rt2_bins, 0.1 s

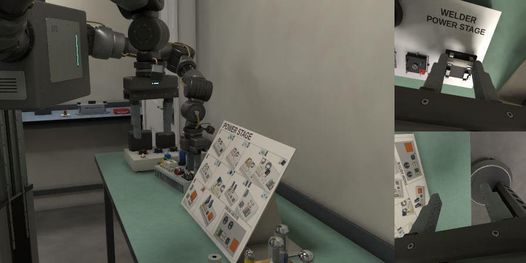R 440 -269 313, 0 0 -100, -82 -58 0, 60. L 461 258 71, 1 -1 -100, 59 -81 1, 37. Base. Camera 648 -1159 490, -12 97 -19, 99 12 -1

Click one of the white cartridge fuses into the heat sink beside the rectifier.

0 128 128 128 128 128 128 116 128 128 127 128 128 128 193 128 128 128
